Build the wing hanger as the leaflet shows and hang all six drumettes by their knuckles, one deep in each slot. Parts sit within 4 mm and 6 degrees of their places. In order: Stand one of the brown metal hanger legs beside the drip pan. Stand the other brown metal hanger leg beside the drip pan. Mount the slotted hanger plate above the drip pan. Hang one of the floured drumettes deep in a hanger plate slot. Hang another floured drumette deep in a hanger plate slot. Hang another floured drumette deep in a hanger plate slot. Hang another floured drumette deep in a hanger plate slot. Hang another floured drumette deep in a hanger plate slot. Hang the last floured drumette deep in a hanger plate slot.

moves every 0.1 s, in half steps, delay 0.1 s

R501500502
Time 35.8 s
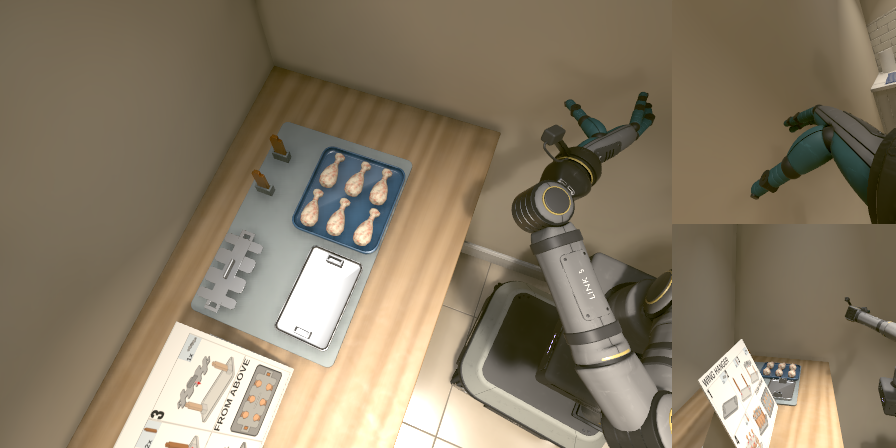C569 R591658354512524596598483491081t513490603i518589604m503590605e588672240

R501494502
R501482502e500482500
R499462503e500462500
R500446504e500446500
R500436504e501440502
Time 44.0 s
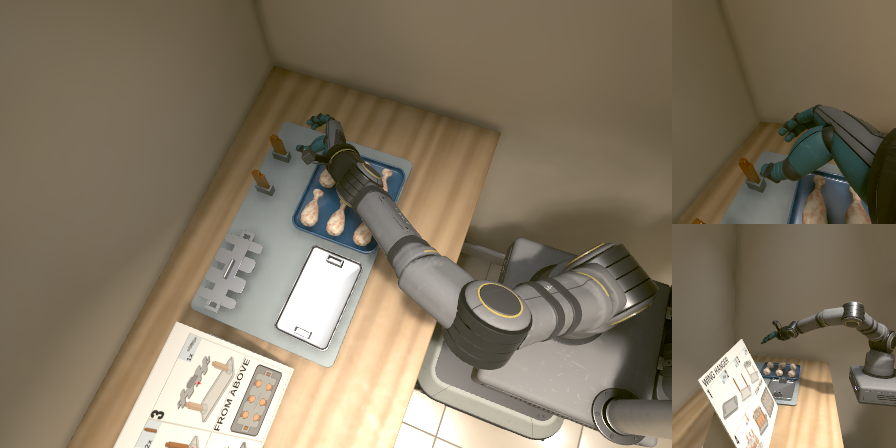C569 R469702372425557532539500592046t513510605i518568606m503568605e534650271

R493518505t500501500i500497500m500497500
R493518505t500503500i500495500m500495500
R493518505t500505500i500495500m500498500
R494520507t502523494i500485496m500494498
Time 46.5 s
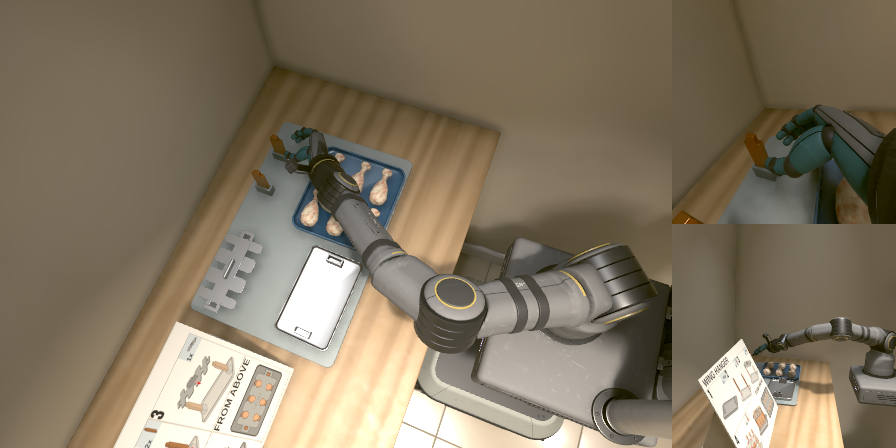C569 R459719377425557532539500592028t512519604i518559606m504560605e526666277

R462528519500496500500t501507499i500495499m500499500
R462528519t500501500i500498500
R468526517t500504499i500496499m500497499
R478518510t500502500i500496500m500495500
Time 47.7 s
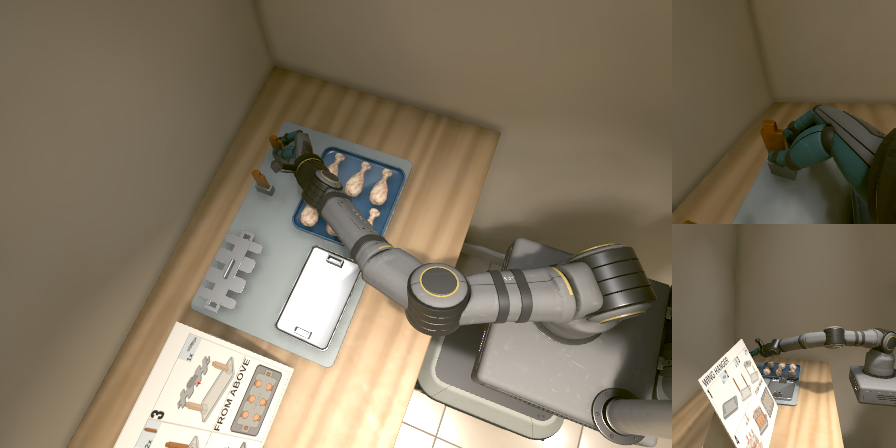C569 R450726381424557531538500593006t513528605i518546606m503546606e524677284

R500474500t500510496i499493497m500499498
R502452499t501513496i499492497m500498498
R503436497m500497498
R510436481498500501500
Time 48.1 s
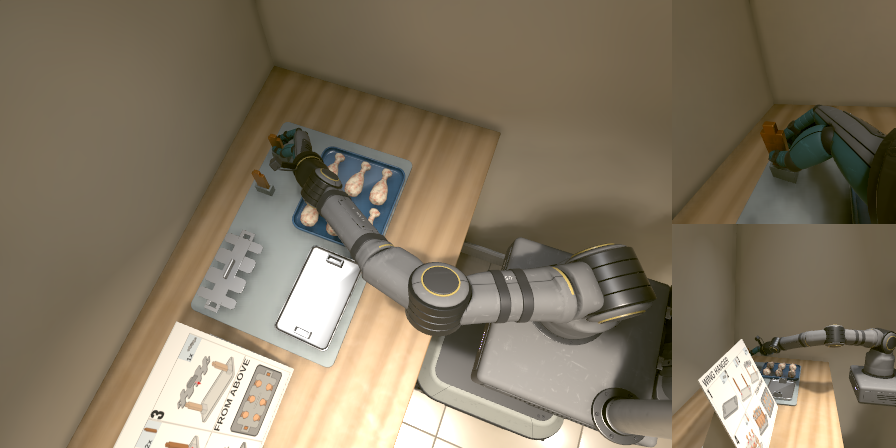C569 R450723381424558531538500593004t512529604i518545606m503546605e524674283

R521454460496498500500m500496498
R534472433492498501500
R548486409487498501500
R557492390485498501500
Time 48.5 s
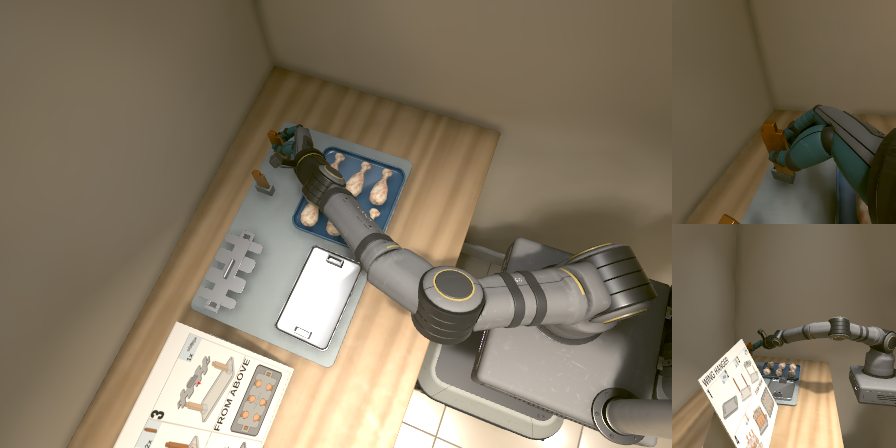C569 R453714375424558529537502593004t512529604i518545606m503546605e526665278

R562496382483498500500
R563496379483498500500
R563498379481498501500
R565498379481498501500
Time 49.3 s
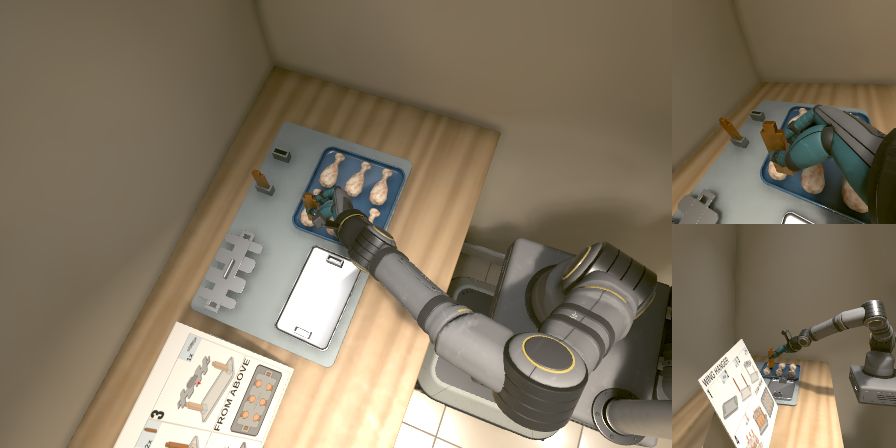C569 R473713336423561516534520592004t512529604i518545606m503546605e549646252

R543504417487498501500
R530514445
R516528470
R506530489497500499500
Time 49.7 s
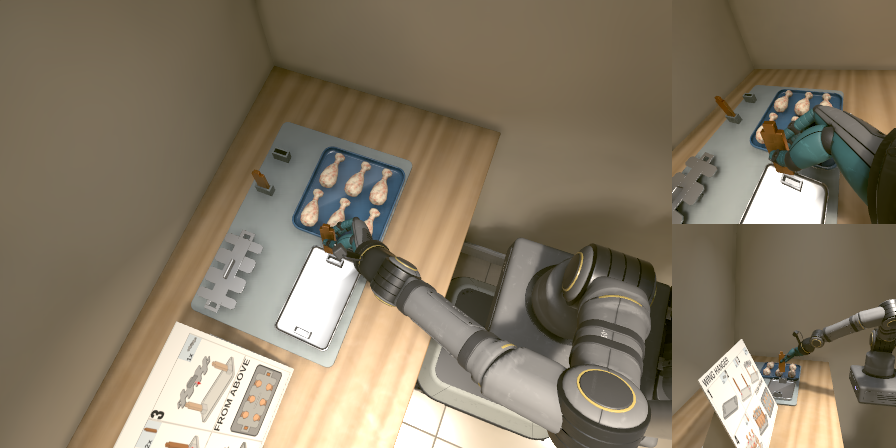C569 R480713321422562511534527590004t512529604i518545606m503546605e561644244

hold
hold
hold
hold
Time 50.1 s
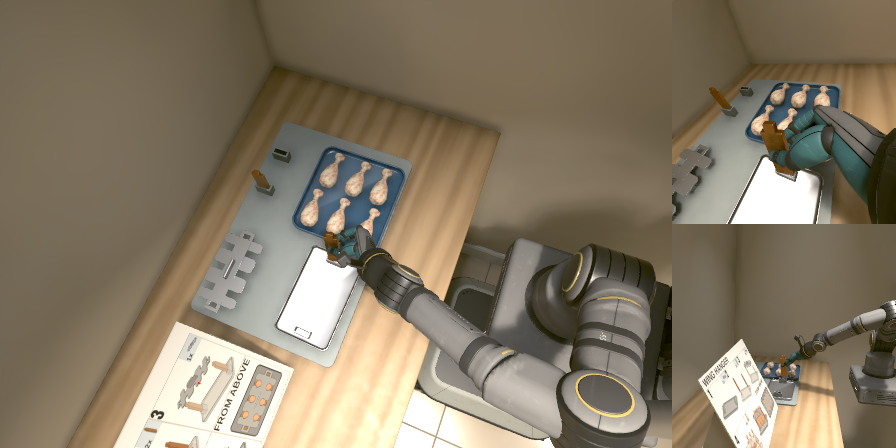C569 R481717319423563510534527590004t512529604i518545606m503546605e561645243

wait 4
R499498503
hold
hold
R501504502498506501500
R501506502498512501500
R503508501496516501500
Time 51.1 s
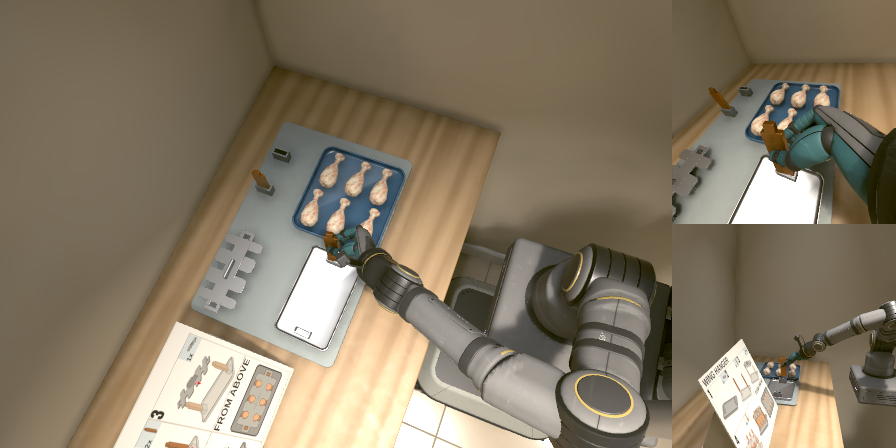C569 R481717319423563510534528590004t512529604i518545606m503546605e560645243

R503508501496516501500
R503508503497512499500
R501506504497508499500
R498504507
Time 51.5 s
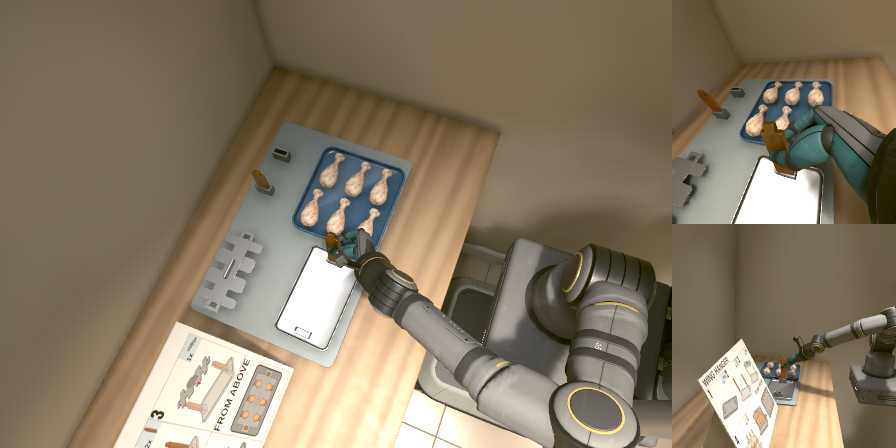C569 R482719319424563516542529586004t512529604i518545606m503546605e560650240

R497504508
R495504510500502500500
R495504510
R497504503511502500500
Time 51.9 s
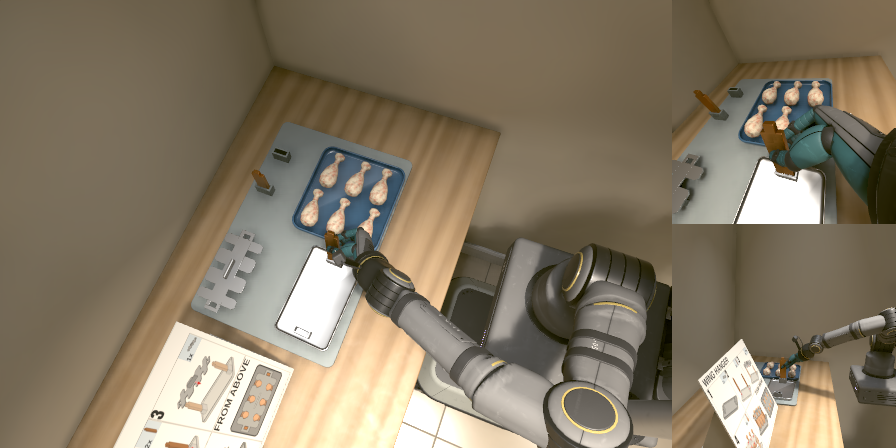C569 R481720320424563517544529585004t512529604i518545606m503546605e558651240

R497504493523502500500
R499504485532502499500
R500506483532502500500t502512496m501497499
R500504489
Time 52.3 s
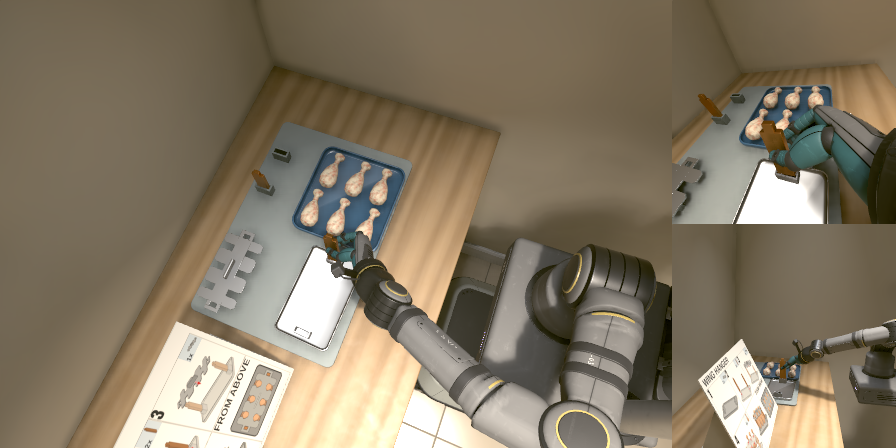C569 R481720319425560526545519587004t512529604i518545606m503546605e559660235

hold
R500500500504500500500
hold
hold
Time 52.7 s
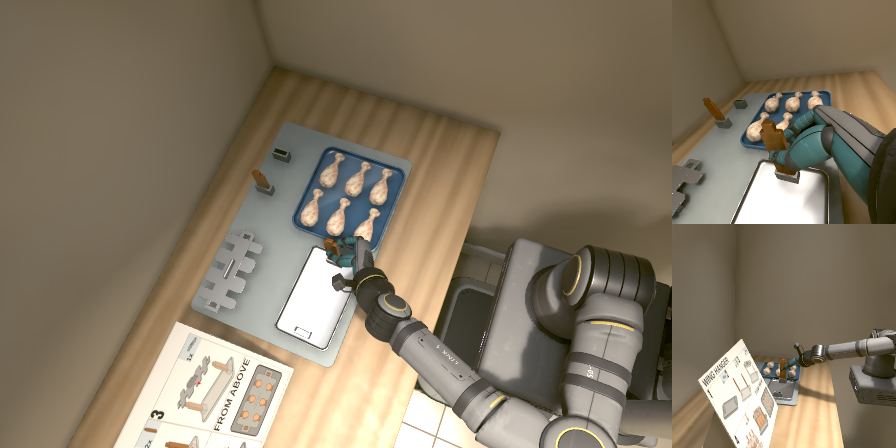C569 R481721318424558530545513588004t513529604i518545606m504546605e562669231

hold
R500502500504500500500
R501504497509502501500
R502506493513502501500
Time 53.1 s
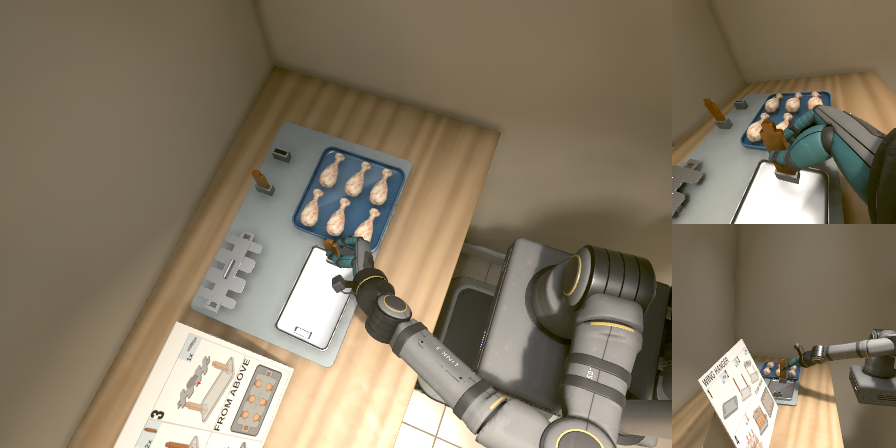C569 R481721318424558531545512589004t513529604i518545606m504546605e562670231

R501508491516502502500
R502510493516502502500
R500514496511502502500
R500518500
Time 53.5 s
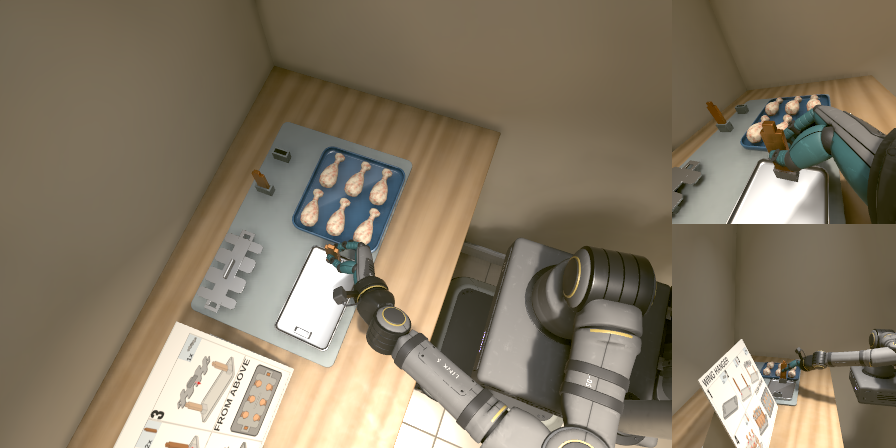C569 R481722316424554537546504589004t513529604i518545606m504546605e565679228

R501520502503500501500t502509497i500494498m500498499
R501516502t501503499i500498499m500499499
R501510502t500499500i500501500m500501500
Rt500499500m500501500
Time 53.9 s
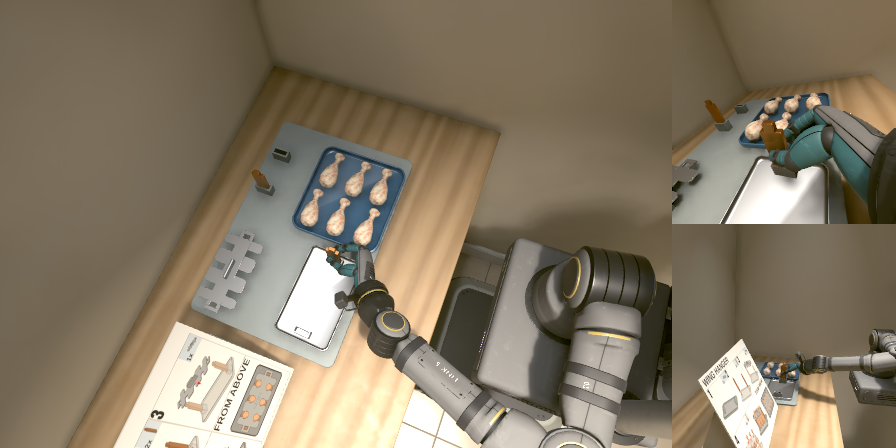C569 R481725316424552538546502589004t513529604i518545606m504547605e566684228

Rt500498500i500502500m500502500
Rt500498500i500502500m500503500
Rt500494500i500507500m500507500
R499500503t500495500i500508500
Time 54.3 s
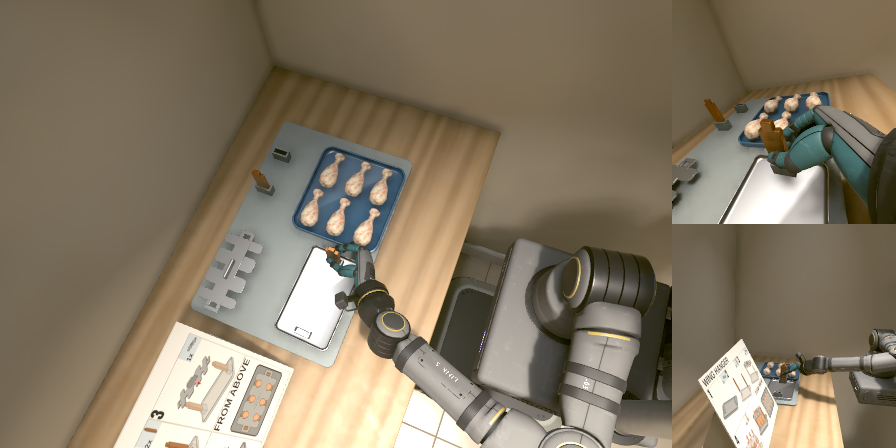C569 R481726316424552538546502589010t513526604i518548606m504550605e566684228

Rt500498500
hold
R508496499
R521486492
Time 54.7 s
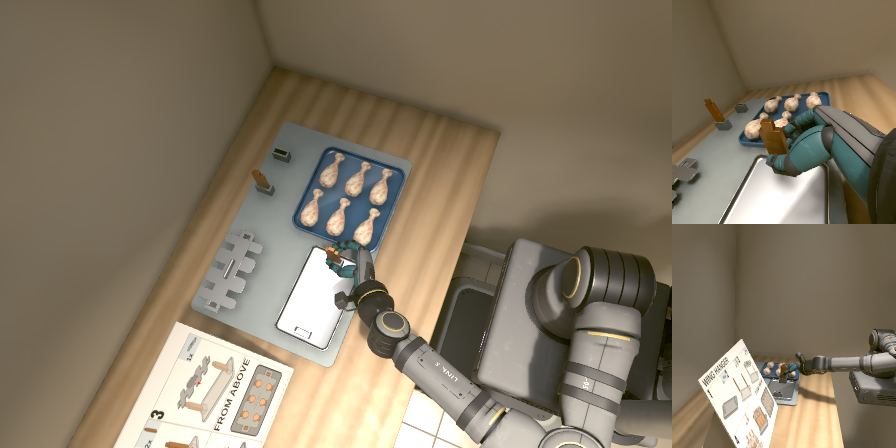C569 R481726316424552538546503589019t513523604i518555606m504555605e566684228

R533472485
R542456482
R537438484t500498500i500502500m500503500
R523420493
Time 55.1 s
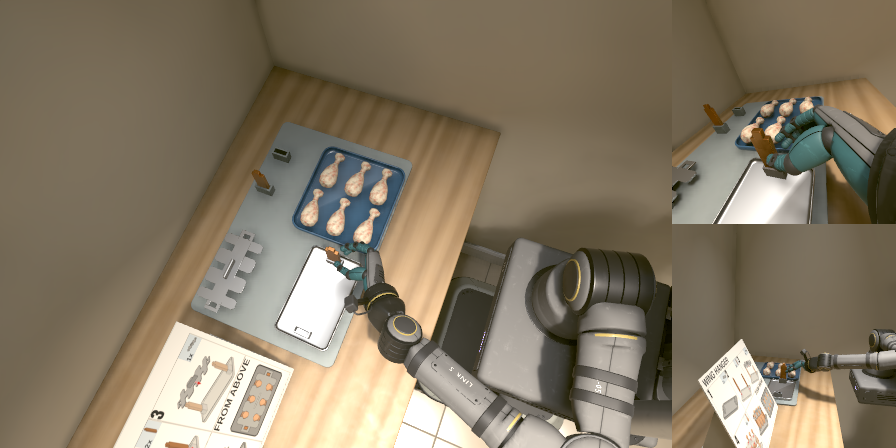C569 R485722314424552538546502589019t513523604i518555606m504555605e571682226

R500418511
R480430531499500498500
R457452555501498497500
R438474577501496497500
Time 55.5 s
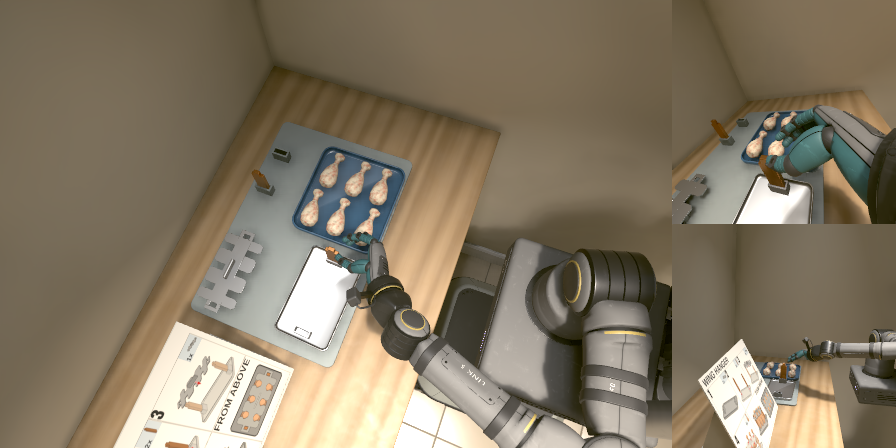C569 R486708315424553538546503589023t513521604i518557606m504558605e574674226

R423490594501494497500
R417496602500494496500
R415502608499494496500
R415510608499492496500
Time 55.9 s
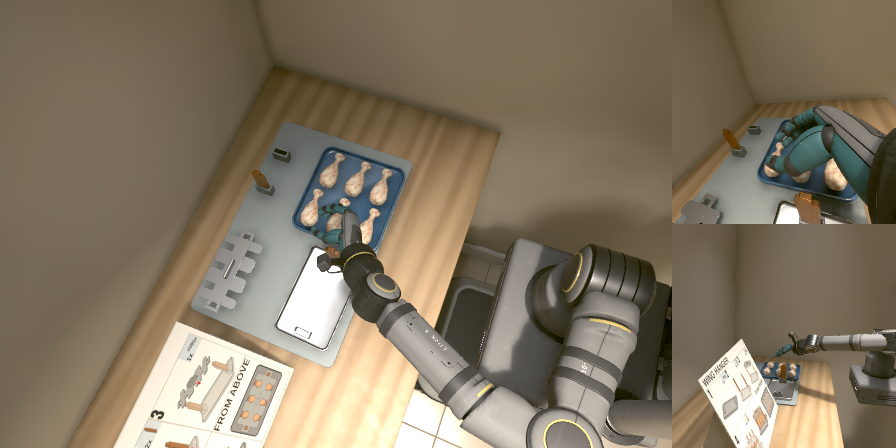C569 R474706330425555536544501590023t513521604i518557606m504558605e557669234

R416522605499492496500
R419540602
R423554594501494497500
R425564584499494498500
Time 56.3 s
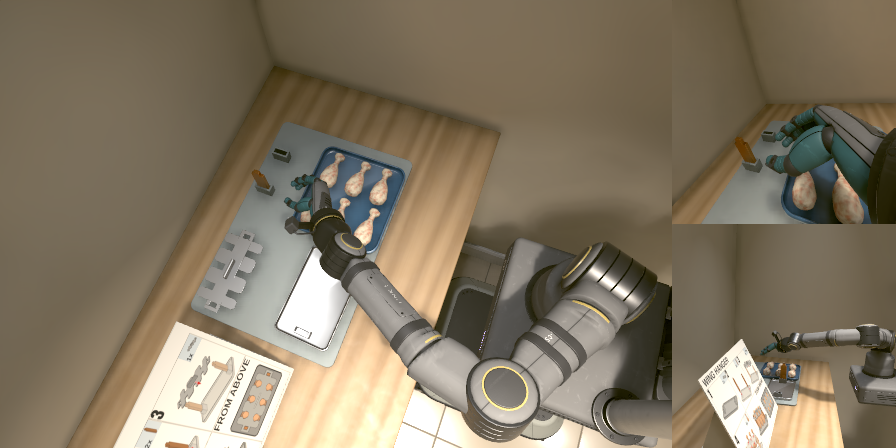C569 R460710346425557533541500591023t513521604i518557606m504558605e540667248

R433562566
R447552546
R463536527
R481520512
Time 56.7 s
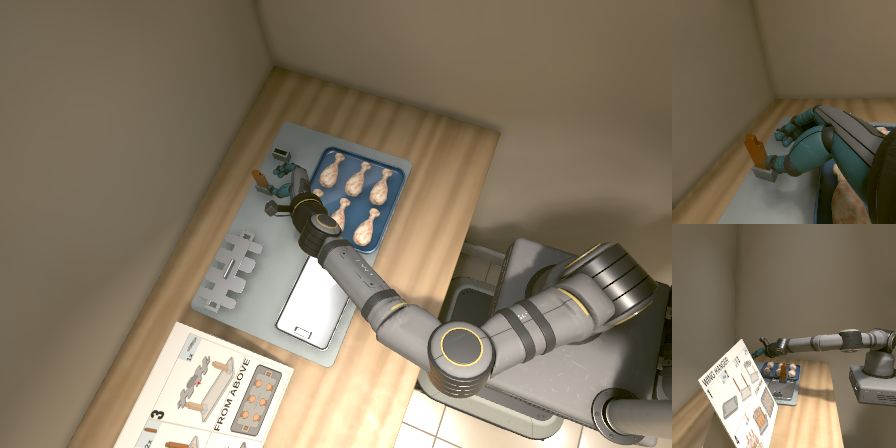C569 R449719357424557532539500592023t513521604i518557606m504558605e530674262

hold
hold
hold
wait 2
R488508507t500501500i500498500
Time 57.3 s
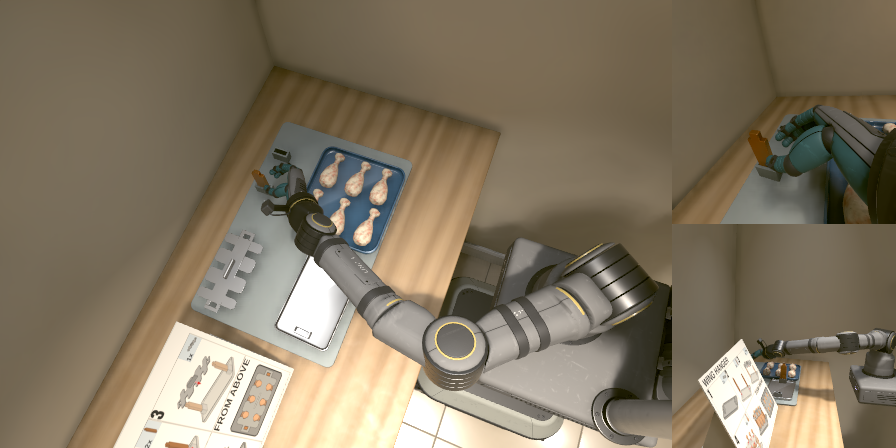C569 R448721357424557531538500592023t513521604i518557606m504558605e528677264

R476518511501500497500t500505499i500495499m500498499
R468524517t500502500i500499500m500498500
R468524517t500503499i500497499
R477518513500498500500t500500501i500498500m500499500
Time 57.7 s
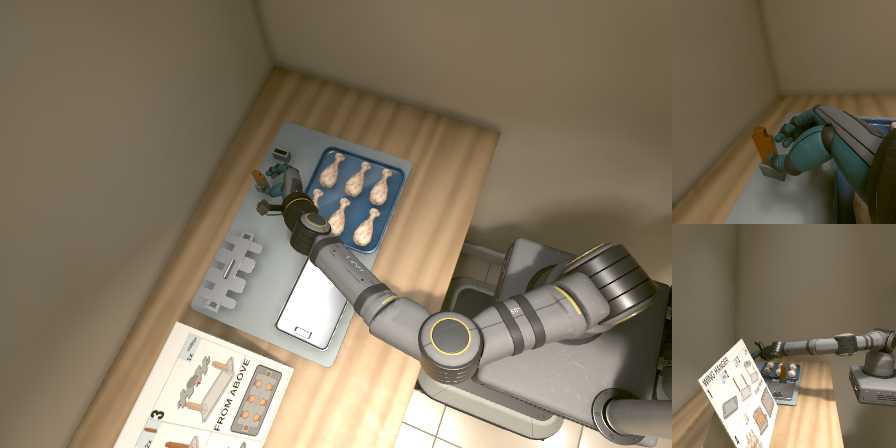C569 R445723358425558532539500592019t513524604i518554605m504556605e527680267

R486510508t500503501i500495500m500495500
hold
Rt500505500i500495500m500495500
R501500502t500506500i500495500m500495500
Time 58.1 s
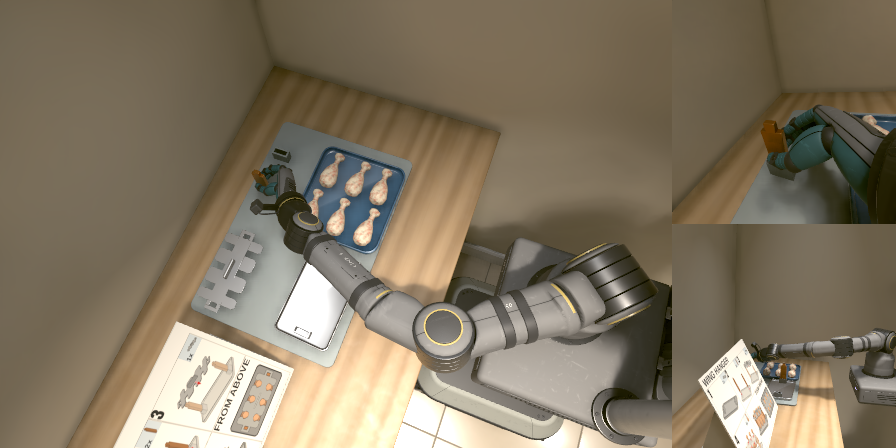C569 R441726360425558531538499593013t513526605i518550605m504552605e526683270

Rt500506500i500495500m500495500
R501500502t500502500m500495500
Rt500500499i500500499
R501490502t500507498i499496498m500499499
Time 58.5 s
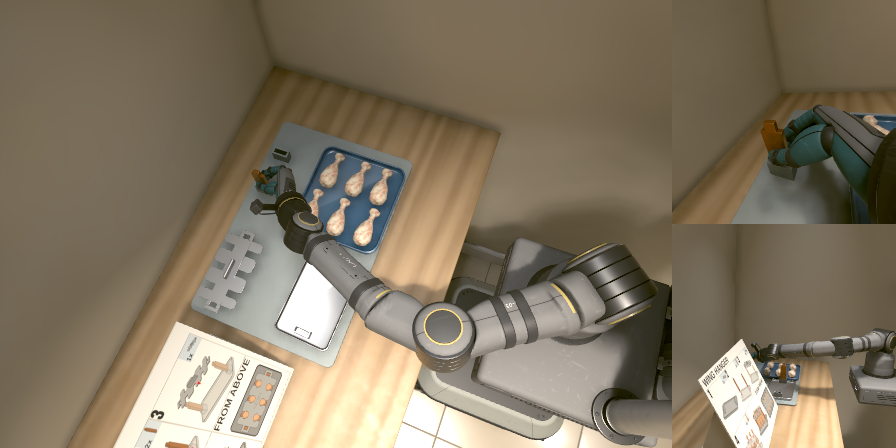C569 R442726360424558531538499593005t513529605i518547606m504548606e526683270

R501474502t501512496i499494498m500499499
R502452499t501515495i499492497m500498498
R502436495
R507436480498502501500t501512496i499491497m500496498
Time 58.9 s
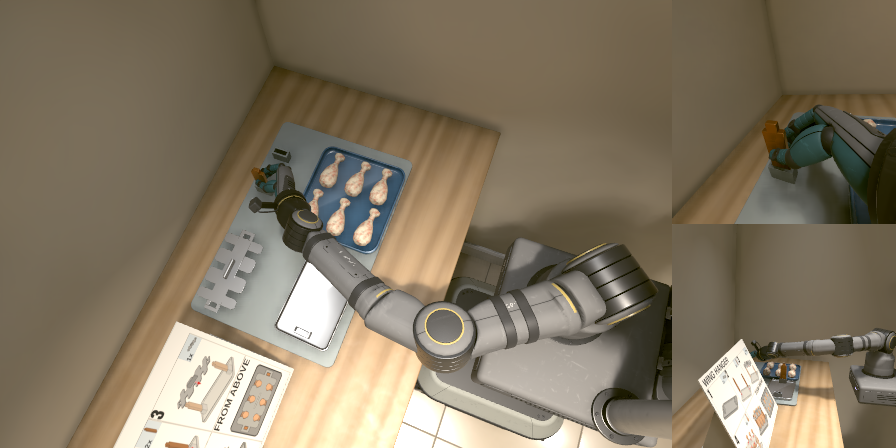C569 R441724360425558531538499593004t513531605i518547606m504548606e526681270

R514452458494502500500
R522472429492502501500
R531486402489500500500
R537492383487500501500
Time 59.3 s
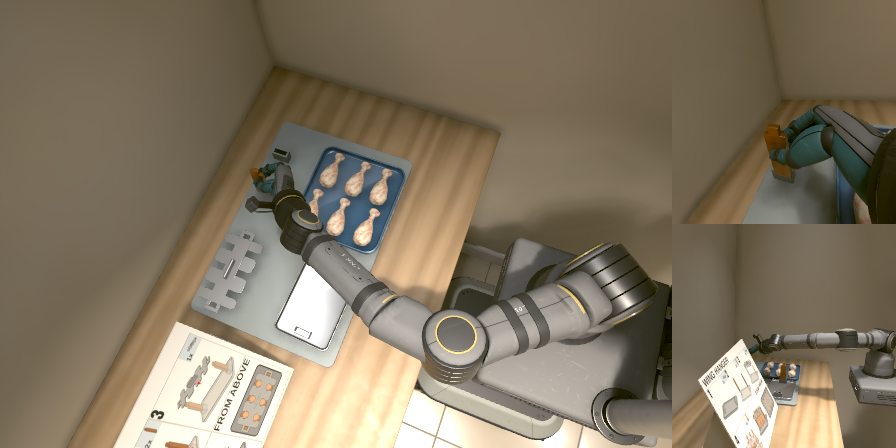C569 R443714354425558530538502592003t512531605i517547606m504548605e529674265

R539494374485502501500
R540496369485502499500
R542496368485502499500
R542496368485502499500
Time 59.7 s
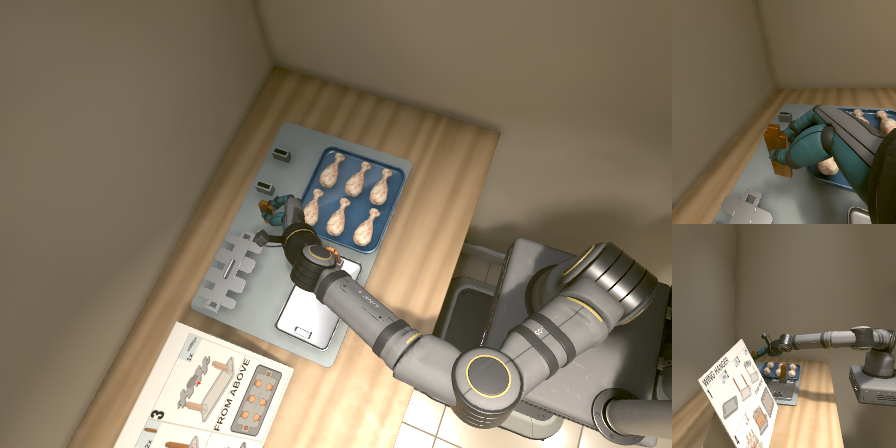C569 R449713337424560527539508592003t512531605i517547606m504547605e538669250

R542496368485502499500
R542496368485502499500
R542496368485502499500
R540496371485502501500
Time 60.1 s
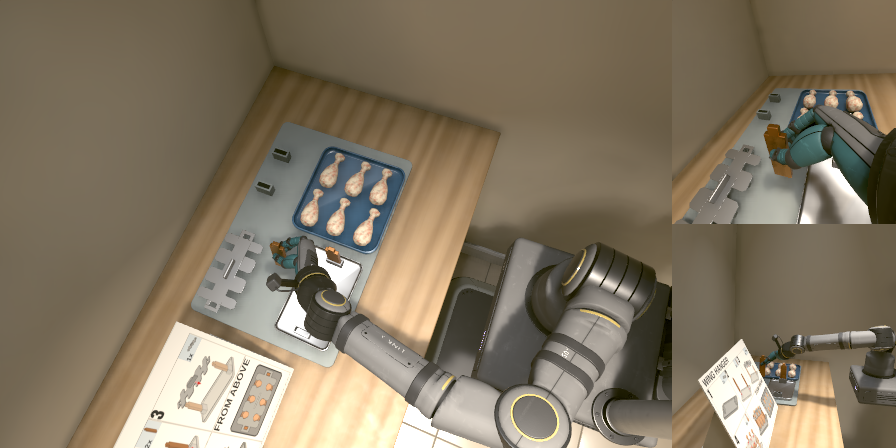C569 R456713312425562522539516590003t512531605i517547606m504547605e550667239

R539496374485502501500
R534500388487502501500
R528506410489502500500
R518516442491502499500
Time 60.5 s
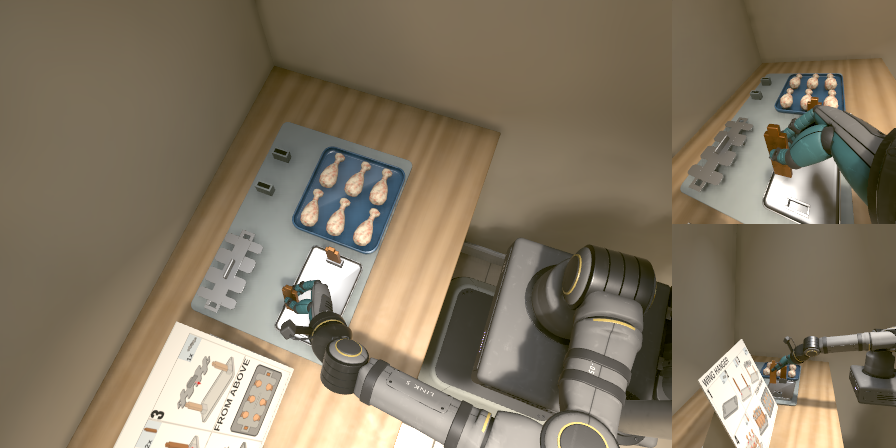C569 R463712291424563517540524588003t512531605i517547606m504547605e562666232

R509528469
R503528486
R501520497
hold
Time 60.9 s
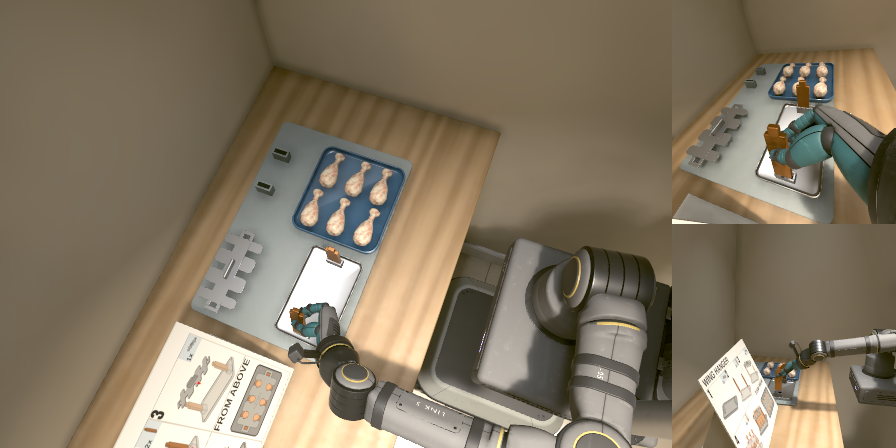C569 R465715283425564516541527587003t512531605i517547606m504547605e565667230

hold
hold
hold
R499500503499500496500
R499500503499500492500
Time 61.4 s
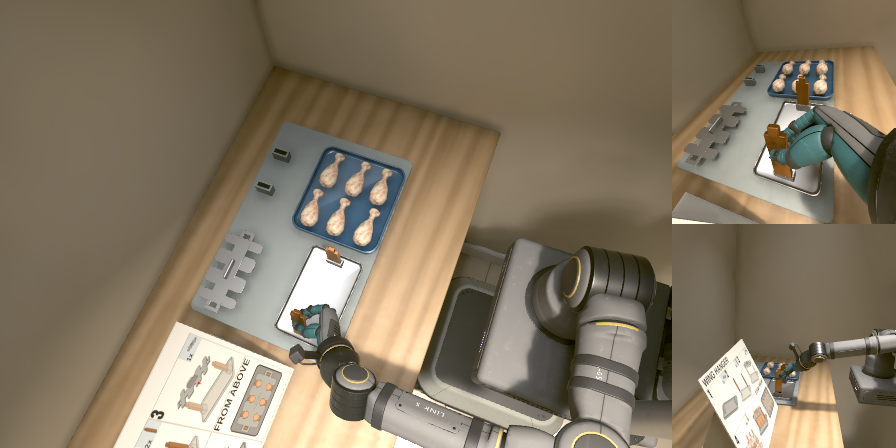C569 R465717283425564516541527587003t512531605i517547606m504547605e565667230

R500500504498500490500
R500500504499500492500
R498500507498500494500
R497502508
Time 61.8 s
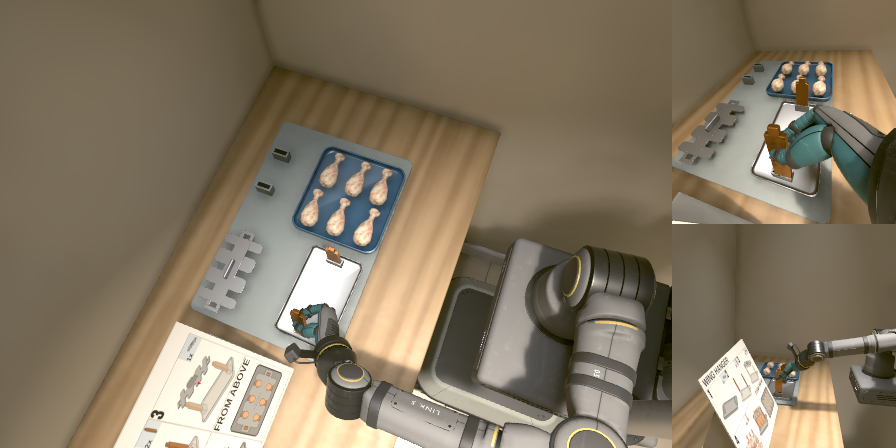C569 R465717283428568515542525587003t512531605i517547606m504547605e564666231

R495504510
R495504510502500499500
R496504501513500499500
R496504491523502500500
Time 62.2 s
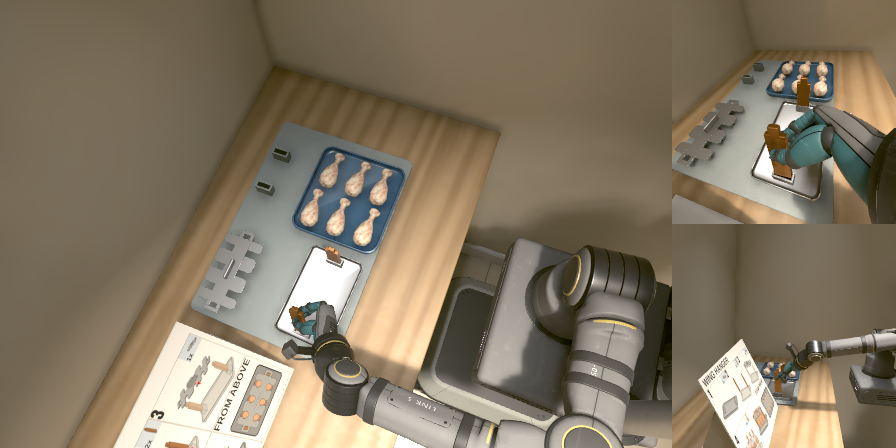C569 R465718284429569515543525587003t512531605i517547606m504547605e562666231

R498504484530502499500
R499506481530502499500
R501504487522502500500
hold
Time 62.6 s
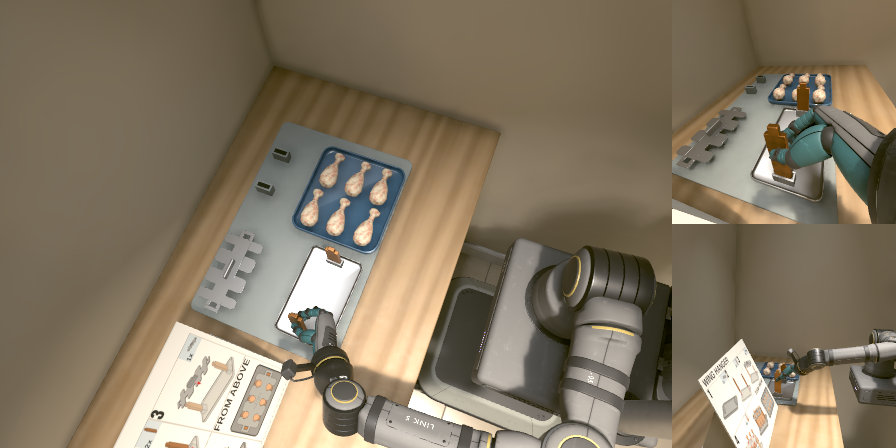C569 R464719282429565527543511589003t512531605i517547606m504547605e563674230

R500500500504500500500
hold
hold
R499502498506502500500
R500504494513504499500
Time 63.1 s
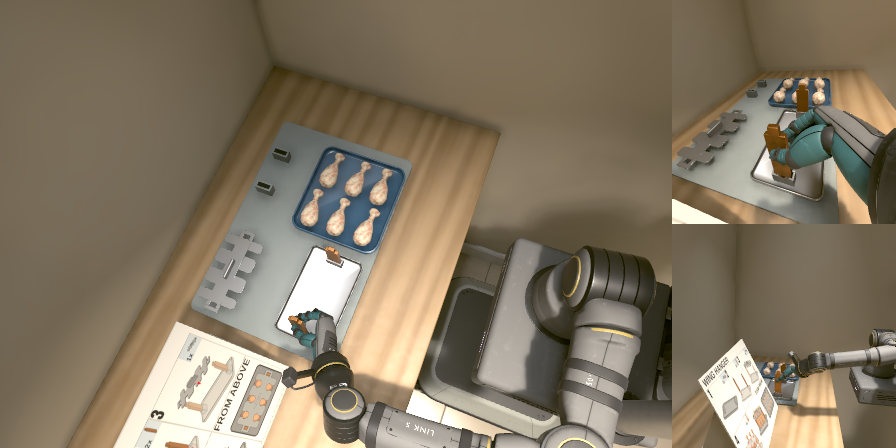C569 R465719281429564529544508590003t512531605i517547606m504547605e564677229

R501508491519504499500
R501512491519504499500
R500518494
R499522498506502500500t501508498i500493498m500497499
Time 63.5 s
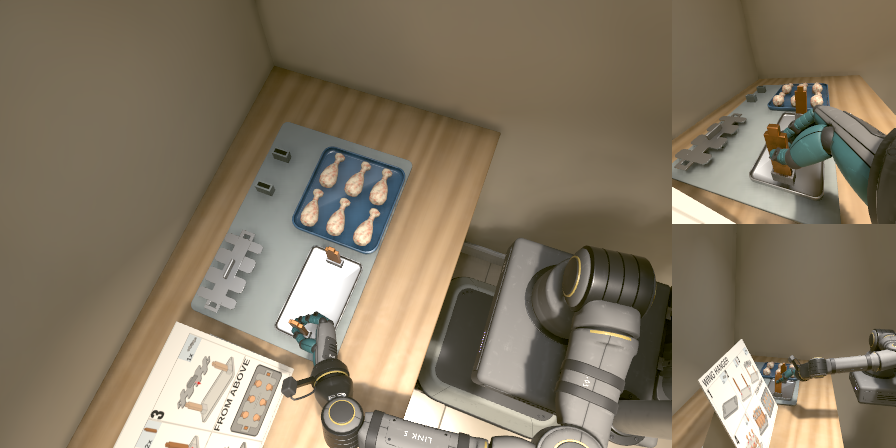C569 R465720280430562536546500589003t512531605i517547606m504547605e564682229

R500520500t500503499i500498499m500499499
Rt500499500i500501500m500501500
Ri500502500
Rt500499500i500502500m500502500
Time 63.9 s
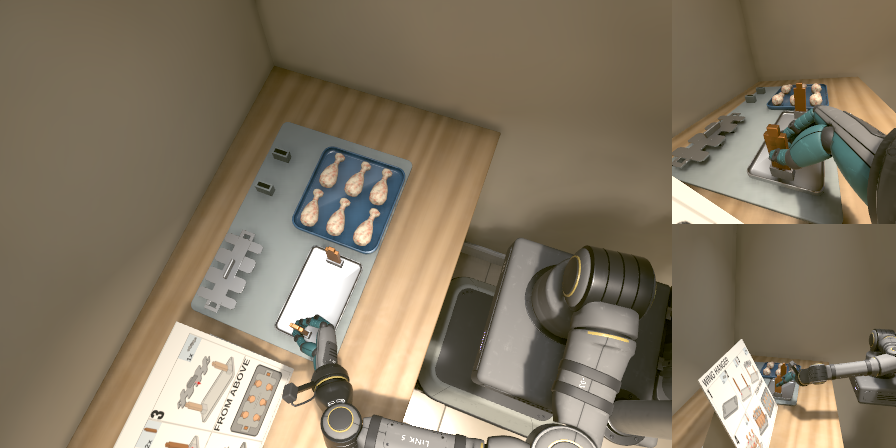C569 R465723279430561538546497589005t512530605i517547606m504548605e563685229

Rt500498500i500502500m500503500
R499500503t500494500i500507500m500506500
hold
Ri500505499
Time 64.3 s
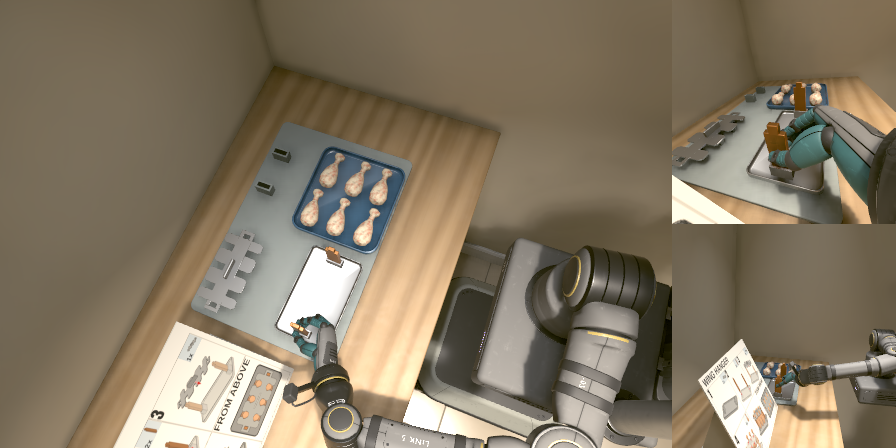C569 R465724279430561538546497589012t512527605i517551606m504552605e563685229

hold
R506494500
R519484493i501500500
R529468487501498497500
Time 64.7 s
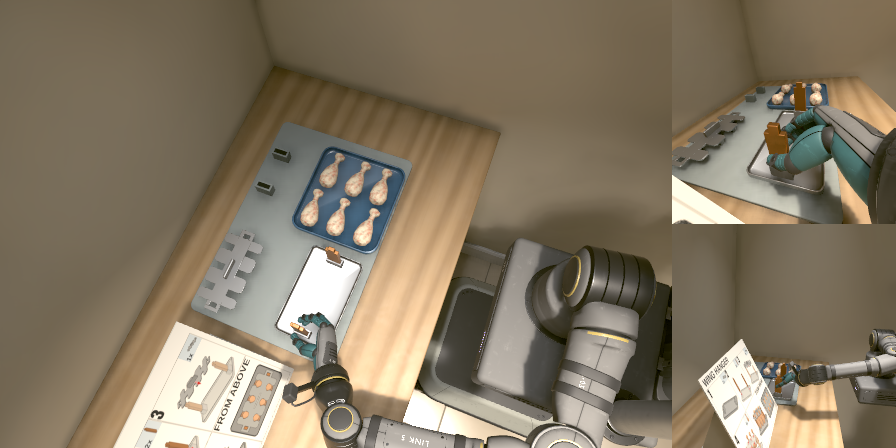C569 R465724279430561538546497589019t512523605i517555605m504555605e563685229

R534452483500496496500
R525436493501492491500m500501500
R505420507502486484500
R485416523501478476500
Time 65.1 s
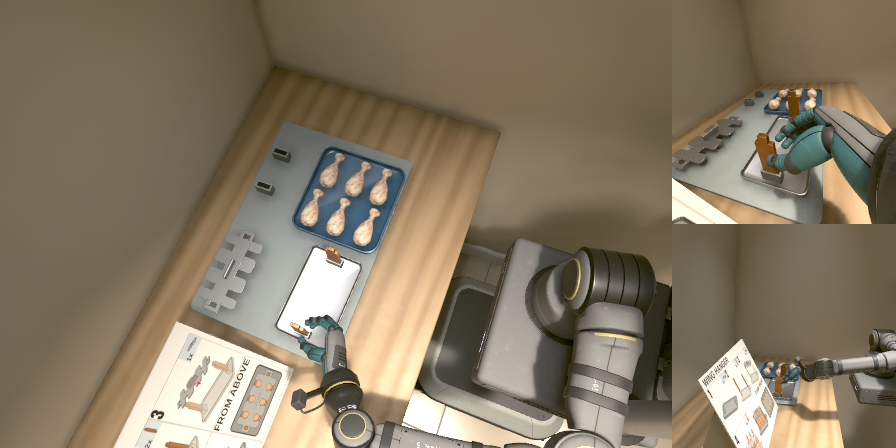C569 R469717277431562537544496590019t512523605i518555605m504555605e569681227

R472420532502472471500
R466438539502468467500
R463460538502466467500
R461480538503466464500
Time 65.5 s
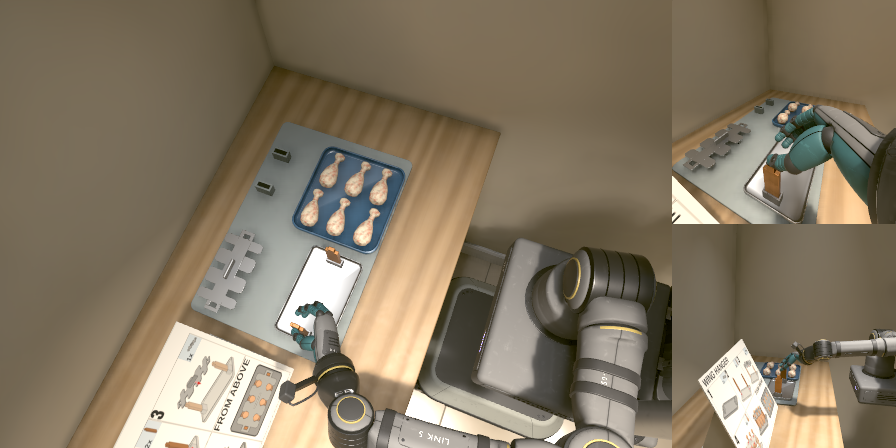C569 R466704280436572528530489595020t512523605i518555605m503556605e567669229

R461490538502464465500
R461496538502464465500
R461496538502466467500
R460496537502466467500
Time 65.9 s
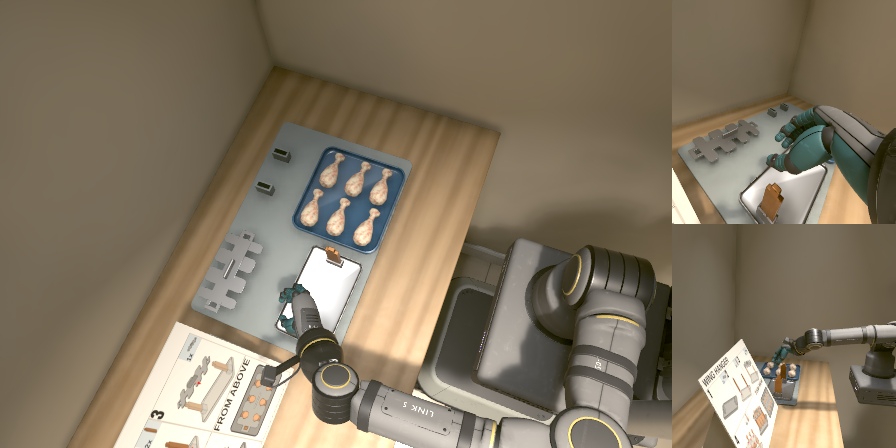C569 R460702286448583518508484598020t512523605i518555605m503556605e561659234

R460496537502466467500
R459496539502464467500
R459498539502464467500
R457498540501462470500
